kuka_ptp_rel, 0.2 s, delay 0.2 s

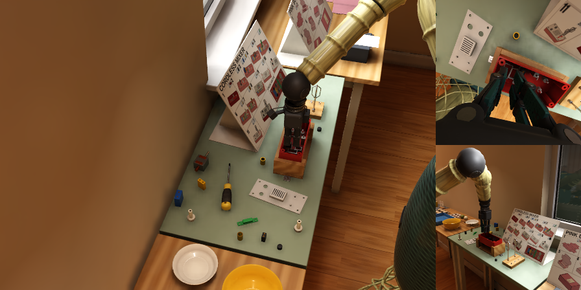R joints 137 46 35 126 -72 -61 45, 586 -245 141, -2 -1 -100, 24 -97 0, 17. Torso joints 625. Base. Camera 287 888 1393, 31 -60 -74, -91 -42 -4

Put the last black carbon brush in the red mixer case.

PTP_REL {A1 -2.93, A2 -5.91, A3 4.30, A4 -1.47, A5 2.10, A6 -2.35, A7 -6.67}
GRIP(45.1)
SET_base({forward -0.1, left 0.0, turn_left -0.05})
